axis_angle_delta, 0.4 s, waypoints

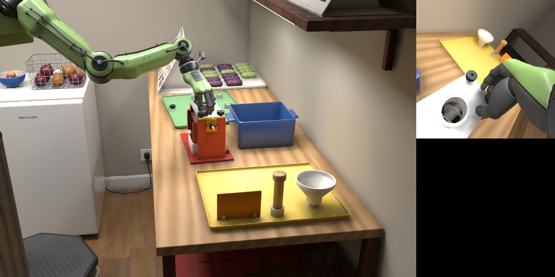R 516 -585 195, 5 2 -100, -7 -100 -2, 35, tips 16 22 124, 24 71 125, 7 73 125, -10 40 66. Base. Camera -391 -1823 763, 55 73 -40, 80 -60 -1

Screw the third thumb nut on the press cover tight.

position: -2.6 0.4 0.0; rotation: -0.21 0.95 -0.22 3.9; gripper: 3.4; thumb: 0.0 0.0 0.0; index: -0.1 0.0 0.0; middle: -0.1 -0.4 0.0; ring: 0.0 0.0 0.0
base: 0.0 0.0 0.0
